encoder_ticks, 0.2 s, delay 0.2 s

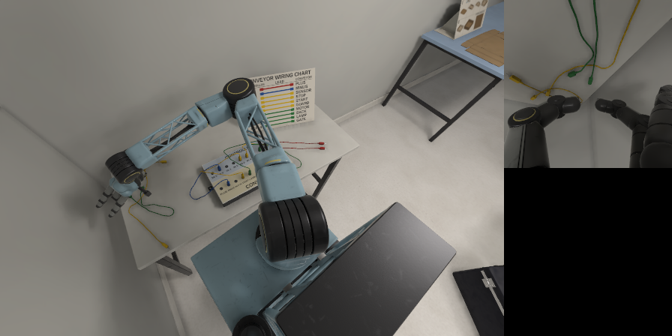R joints 27 93 80 119 -122 71 -13, 655 333 132, 39 23 -89, -37 93 7, 23, tips 0 -24 158, 30 122 159, 0 22 160, -30 122 159. Torso joints 635. Base. Head -37 58. Camera -5 162 972, 43 -32 -85, -60 -80 0
2354,3105,2960,3398,656,2861,1904,23,0,-24,158,30,122,159,0,22,160,-30,122,159,635,0,0,2048,1627,2706

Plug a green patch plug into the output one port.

2282,3170,2921,3289,625,2861,1966,23,0,-25,158,30,126,157,0,22,160,-30,126,156,636,0,0,2048,1627,2706
